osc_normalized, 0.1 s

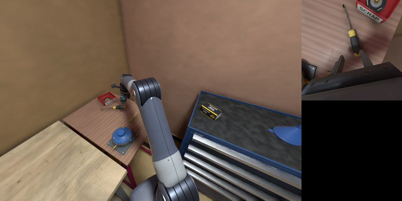R 672 84 68, 14 26 -96, 95 -31 5, 50. Base. Camera 20 120 612, 71 -30 -64, -39 -92 0

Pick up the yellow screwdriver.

[0.046, -0.001, -0.005, 0.000, 0.000, 0.028, 0.10, 0.000, 0.000, 0.000]
